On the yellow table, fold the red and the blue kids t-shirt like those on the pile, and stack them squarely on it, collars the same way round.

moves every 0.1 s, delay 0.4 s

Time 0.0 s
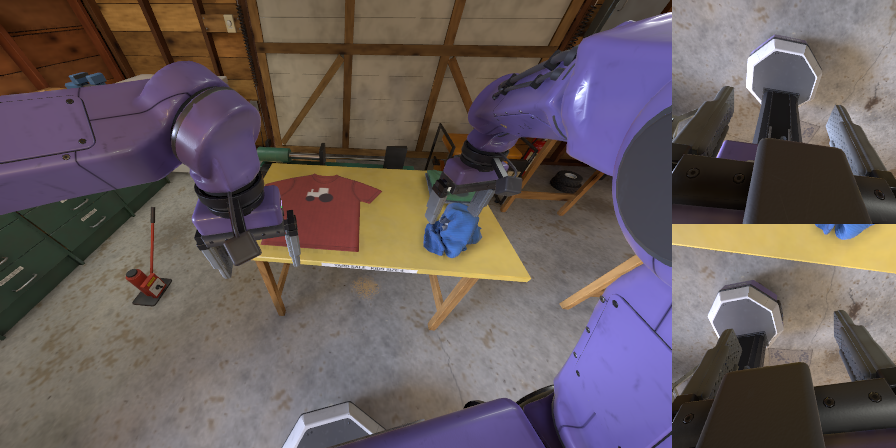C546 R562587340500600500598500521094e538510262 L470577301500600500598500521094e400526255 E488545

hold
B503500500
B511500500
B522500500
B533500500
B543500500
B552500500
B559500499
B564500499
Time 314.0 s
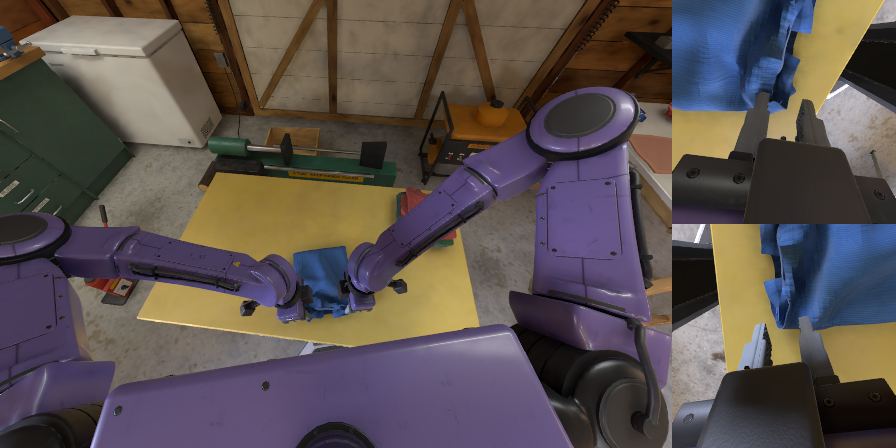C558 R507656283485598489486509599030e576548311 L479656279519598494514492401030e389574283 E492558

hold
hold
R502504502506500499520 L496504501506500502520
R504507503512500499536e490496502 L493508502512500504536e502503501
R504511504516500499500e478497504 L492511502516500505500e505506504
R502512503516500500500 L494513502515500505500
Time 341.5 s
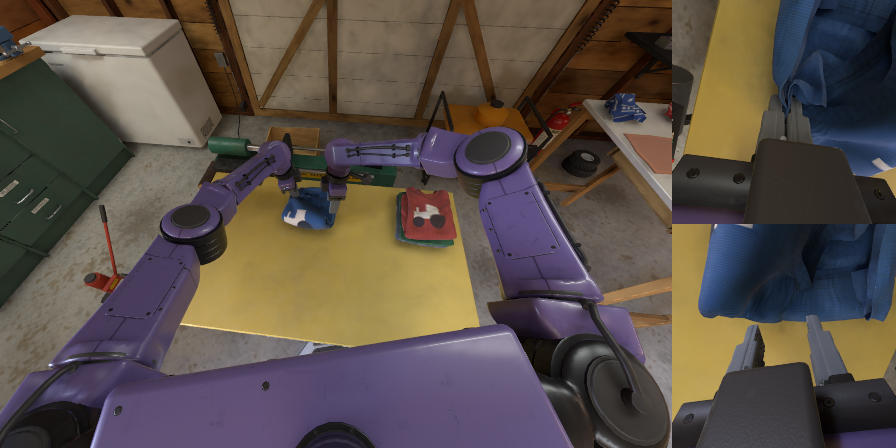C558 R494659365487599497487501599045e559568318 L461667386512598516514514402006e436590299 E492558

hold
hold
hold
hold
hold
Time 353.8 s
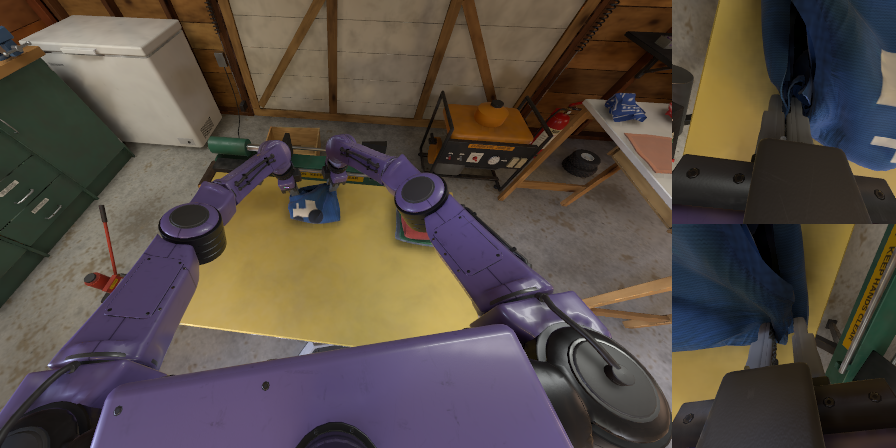C558 R494666395485597518470478593020e541587314 L461667386512598516514514402006e435590299 E492558

R500493499498503501500
R501485497496507501540
R503480494494512501500
R504482490492514501500
R503488492494511501500
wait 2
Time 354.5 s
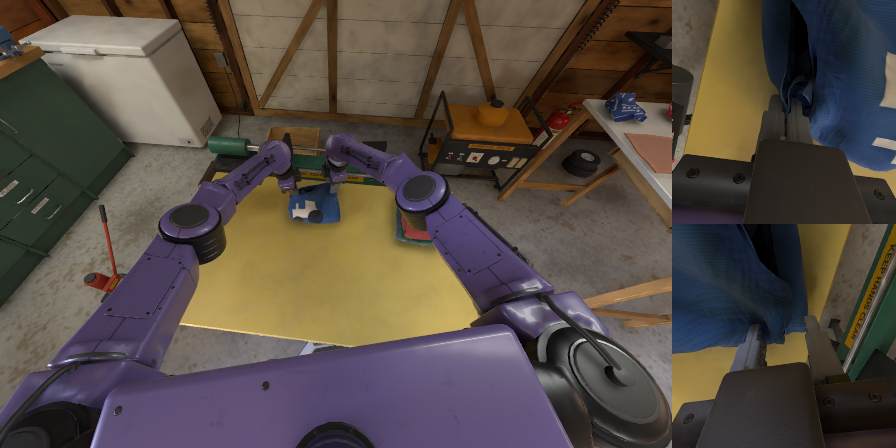C558 R494664394484597517473480594056e541586315 L461667386512598516514514402006e435590299 E492558

hold
R500500499
hold
L500500499
R500500498 L500500498 B502500500
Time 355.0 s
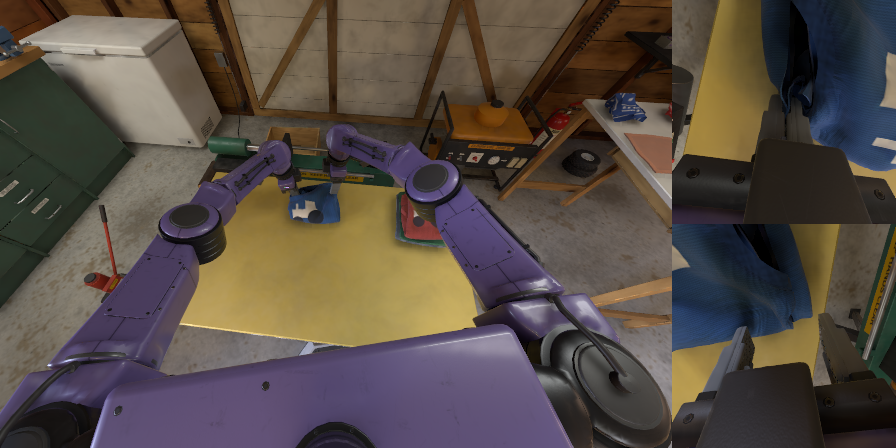C558 R495659392485598512487486598066e544581316 L461667386512598516514514402006e435590299 E492558

R501500495e509497503 L501500495 B505500500
R501500493e516495502 L501500493 B508500500
R501500490e517492503 L501501490e477497499 B510500500
R502500488 L502501488 B511500500
R503500485 L502500485 B513500500
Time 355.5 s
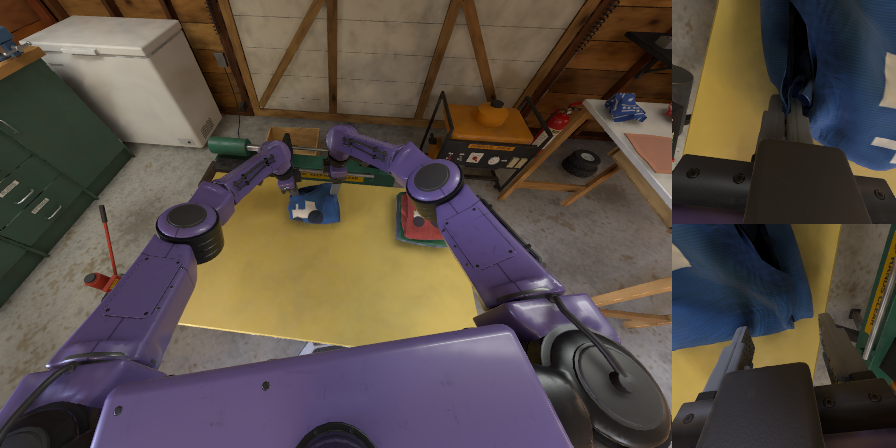C558 R495659391485598512486486598066e545581316 L461667386512598516514514402006e434590299 E492558

R502500483 L502499483 B515500500
R502500483 L502500483 B516500500
R503501483 L502501483 B515500500
R503500483 L503500483 B515500500
R503499483 L502500483 B514500500
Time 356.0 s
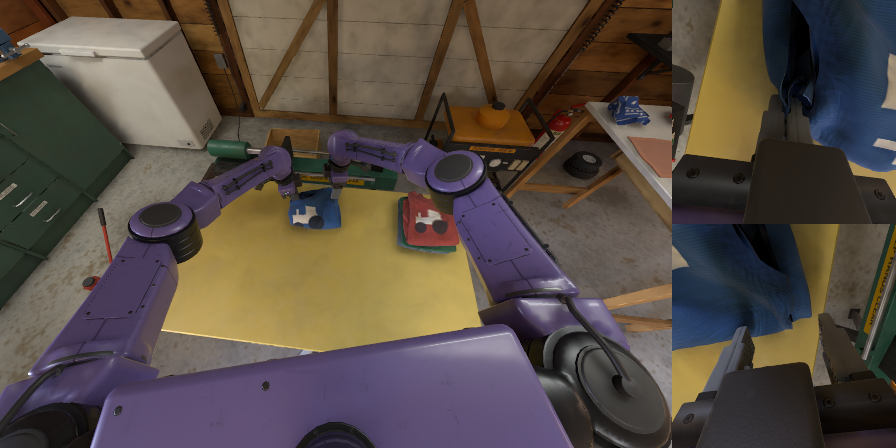C558 R496660386485598512486486598066e553577317 L462667381512598516514514402006e425588298 E492558

R502499485 L502499485 B513500500
R502500487 L502500487 B511500500
R501500489 L501500490 B509500500
R501500492 L501500492e494502498 B506500500
R501499495 L501499495
